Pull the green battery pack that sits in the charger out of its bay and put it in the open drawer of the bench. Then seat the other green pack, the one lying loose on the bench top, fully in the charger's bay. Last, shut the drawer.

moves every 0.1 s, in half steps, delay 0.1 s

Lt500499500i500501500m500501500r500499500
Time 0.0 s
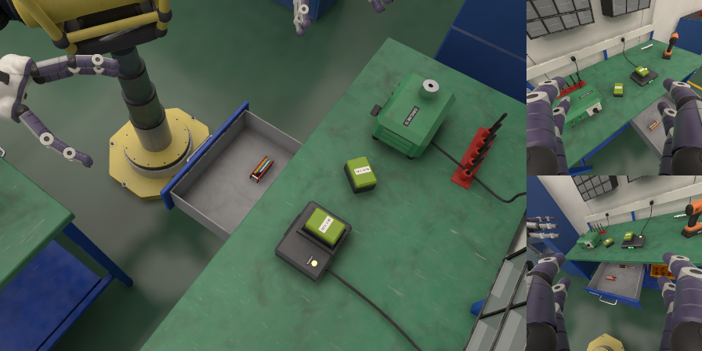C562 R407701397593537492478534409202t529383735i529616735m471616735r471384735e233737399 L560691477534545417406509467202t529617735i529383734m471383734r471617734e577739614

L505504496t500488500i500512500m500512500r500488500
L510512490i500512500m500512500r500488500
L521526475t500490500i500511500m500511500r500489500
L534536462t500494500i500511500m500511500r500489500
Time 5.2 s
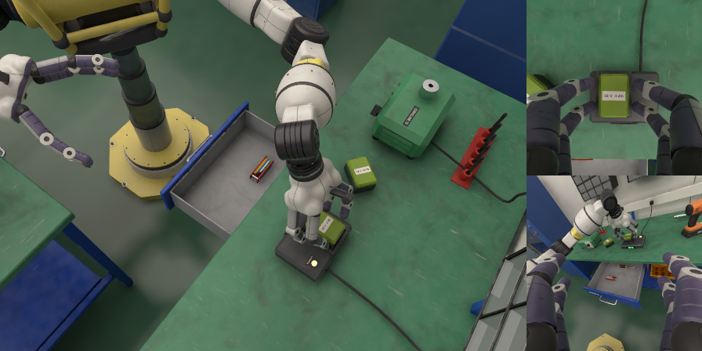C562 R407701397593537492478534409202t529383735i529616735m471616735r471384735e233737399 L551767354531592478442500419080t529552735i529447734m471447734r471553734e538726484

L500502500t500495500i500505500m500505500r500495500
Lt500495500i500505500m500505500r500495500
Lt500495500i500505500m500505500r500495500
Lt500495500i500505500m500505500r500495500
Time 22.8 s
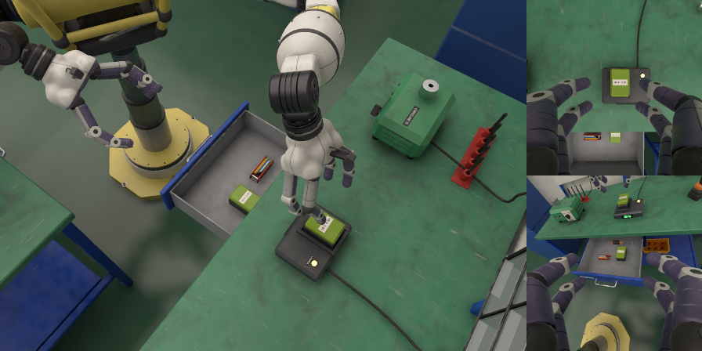C562 R422733419576563484461525411140t529412735i529579735m471579735r471421735e258732388 L547738365531592476441499419102t529564735i529437735m471436735r471564735e545693495

R538578557500506526500t500509500i500488500m500488500r500512500e609474482 L493484516
R539580558499506524500t500510500i500495500m500495500r500510500e614474488 L496494508
R538578557499506524500t500510500i500495500m500495500r500505500
R538578554502506524500t500510500i500497500m500497500r500503500 L500502500
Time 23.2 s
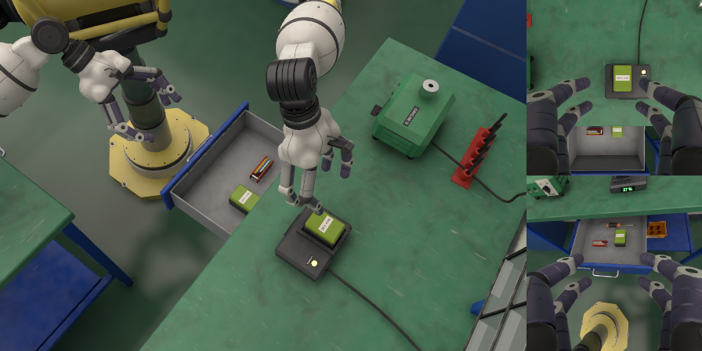C562 R430751431563575479452516414117t529425735i529567735m471567735r471435735e282727384 L545735368531592477441500419102t529564735i529437735m471436735r471564735e546690497

R538580554502506524500t500502500i500499500m500499500r500501500
R537584555500504523500t500503499i500491499m500491499r500509499
R534584552499504521500t500505500i500499500m500499500r500501500 L500500500
R530586547499504518500t500505500
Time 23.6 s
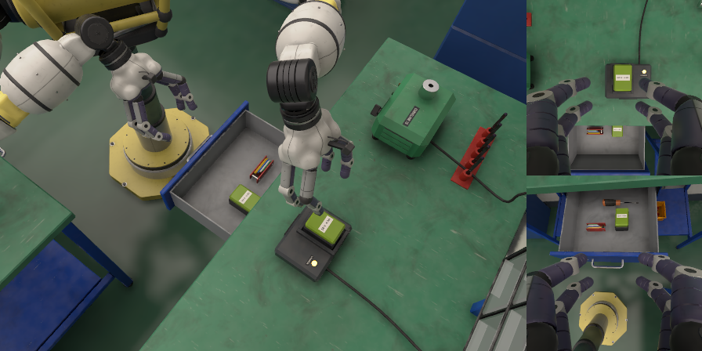C562 R437770442548585477446508416104t529432734i529561734m471561734r471440734e308726385 L545735368530593478441500419102t529564735i529437735m471436735r471564735e546690497

R529590543501504517500t500503500
R523592535502504512500t500501500i500501500r500498500
R518598529502502509500
R511600517501500504500
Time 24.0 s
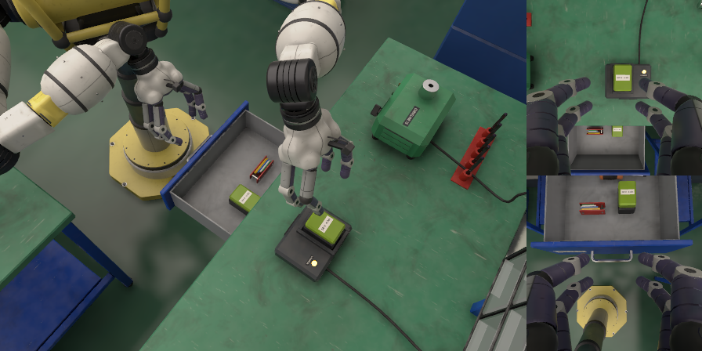C562 R443791451536590475442501419102t529436734i529563735m471564735r471437735e328731390 L545735368530593478441500419102t529564735i529437735m471436735r471564735e546690497

R507590505
R507572497502498499500
R514548489
R516522487
